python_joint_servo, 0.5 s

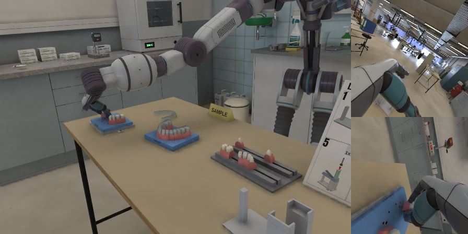R joints 66 20 7 33 -44 -99 48, 699 -670 54, -63 -6 -77, 8 -100 2, 12, tips 21 34 153, 23 78 155, 9 55 79. L joints 40 33 0 124 45 -66 77, 715 221 463, 43 -81 -39, -89 -45 -5, 119, tips 21 13 152, 30 -130 154, 6 -130 154. Torso joints 527. Camera 1411 376 449, -71 -61 -34, -64 77 -6
right.servo_j([1.157, 0.355, 0.123, 0.584, -0.769, -1.728, 0.846])
right.gripper.move(0.012)
right.move_thumb(0.021, 0.034, 0.153)
right.move_index(0.023, 0.078, 0.155)
right.move_middle(0.009, 0.055, 0.079)
left.servo_j([0.690, 0.583, -0.002, 2.161, 0.790, -1.152, 1.343])
left.gripper.move(0.119)
left.move_thumb(0.021, 0.013, 0.152)
left.move_index(0.030, -0.130, 0.154)
left.move_middle(0.006, -0.130, 0.154)
torso.move(0.527)

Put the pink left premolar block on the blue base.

right.servo_j([1.163, 0.354, 0.123, 0.554, -0.768, -1.710, 0.864])
right.gripper.move(0.010)
right.move_thumb(0.021, 0.035, 0.153)
